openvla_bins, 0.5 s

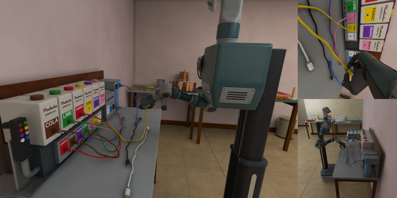R -21 65 1096, -9 50 86, -99 3 -12, 3, tips 17 33 106, 19 59 108, 6 45 62, -10 43 56, -22 42 51. Base. Camera 1290, 3 -97 -23

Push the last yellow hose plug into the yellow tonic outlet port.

61 102 100 155 69 97 0 129 133 124 129 123 124 128 128 128 128 128 128 128 128 128 128 128 128
